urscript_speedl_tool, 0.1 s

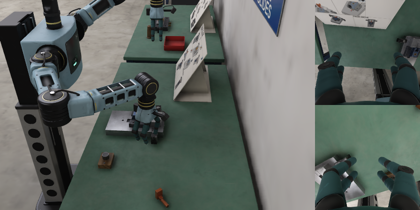R -51 738 922, -2 100 2, -52 1 -85, 48, tips 18 -32 131, 19 32 131, -19 32 131, -19 -32 131. L -10 537 1453, 0 100 0, -2 0 -100, 112, tips 19 66 131, 19 -66 131, -19 -66 131, -19 66 131. Base. Camera 847, -1 55 84, 100 1 0

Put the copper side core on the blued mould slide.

speedl(in_tool([0.193, 0.174, 0.014, 0.01, -0.02, 0.60]), a=5) # right
rq_move(145) # right
set_thumb([0.000, 0.000, 0.000]) # right
set_index([0.000, 0.000, 0.000]) # right
set_middle([0.000, 0.000, 0.000]) # right
set_ring([0.000, 0.000, 0.000]) # right
speedl(in_tool([0.000, 0.004, -0.001, 0.00, 0.00, 0.00]), a=5) # left
rq_move(0) # left
set_thumb([0.000, 0.000, 0.000]) # left
set_index([0.000, 0.000, 0.000]) # left
set_middle([0.000, 0.000, 0.000]) # left
set_ring([0.000, 0.000, 0.000]) # left
set_base([0.000, 0.000, 0.00])
